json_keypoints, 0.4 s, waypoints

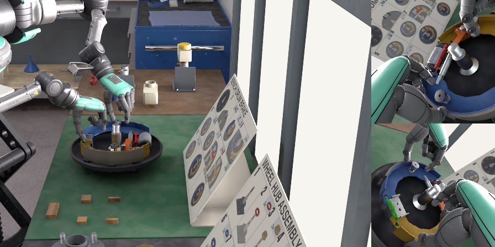R 447 29 131, 7 15 -99, 38 91 16, 34, tips 15 13 125, 15 81 126, 6 43 74, -10 40 66, -22 39 60. L 437 185 113, 11 -2 -99, -97 20 -11, 28, tips 15 -17 125, 15 -77 125, 6 -44 74, -10 -40 66, -21 -39 60. Base. Camera 1338 -1214 800, -40 83 -39, 90 44 2
{"right": {"points": [439.2, 11.4, 249.8, 436.9, 4.1, 127.0, 457.8, 53.6, 135.8], "thumb": [15.2, 12.5, 124.7], "index": [15.2, 80.8, 125.7], "middle": [6.4, 43.2, 73.8], "ring": [-10.0, 40.3, 66.2], "little": [-21.6, 39.2, 59.7]}, "left": {"points": [424.1, 186.8, 232.5, 413.7, 189.6, 110.6, 460.8, 179.9, 116.0], "thumb": [15.0, -16.7, 124.7], "index": [15.0, -76.6, 125.4], "middle": [6.4, -43.7, 74.2], "ring": [-10.2, -40.2, 65.8], "little": [-21.1, -39.0, 59.5]}, "base": [0.0, 0.0, 0.000]}

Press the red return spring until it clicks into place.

{"right": {"points": [503.3, 71.1, 244.1, 500.5, 64.1, 121.3, 521.3, 113.6, 130.0], "thumb": [15.4, 12.5, 124.6], "index": [15.2, 81.0, 125.7], "middle": [6.4, 43.2, 73.9], "ring": [-10.1, 40.0, 65.8], "little": [-20.9, 39.0, 59.2]}, "left": {"points": [420.9, 187.6, 212.8, 407.7, 190.4, 90.2, 463.0, 179.6, 97.1], "thumb": [26.7, -7.9, 125.5], "middle": [6.3, -43.3, 73.8], "ring": [-10.3, -40.6, 65.6], "little": [-21.6, -38.8, 59.7]}, "base": [-0.2, 0.2, 0.000]}
